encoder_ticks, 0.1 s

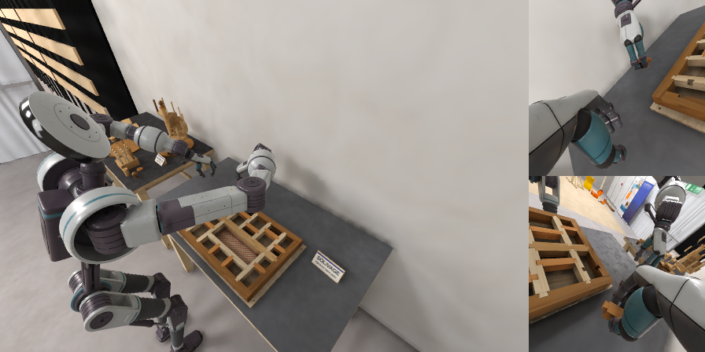R joints 103 23 -94 67 123 -71 -89, 773 7 894, 6 4 -100, -54 84 0, 19, tips 21 38 153, 34 77 155, 9 77 154. L joints 117 66 -117 117 53 -38 45, 660 264 892, 0 0 -100, -91 42 0, 32, tips 21 -32 153, 34 -84 155, 9 -85 155. Torso joints 479. Base. Camera 72 -908 1848, 53 57 -63, 69 -72 -6
3222,2311,975,2809,3443,1244,1031,19,21,38,153,34,77,155,9,77,154,3378,2794,715,3375,2651,1621,2562,32,21,-32,153,34,-84,155,9,-85,155,479,0,0,2048

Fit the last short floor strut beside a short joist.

3219,2304,975,2831,3440,1194,964,4,22,53,149,33,70,153,8,71,151,3397,2801,698,3315,2758,1668,2425,33,21,-32,153,34,-84,155,9,-84,155,480,0,0,2048
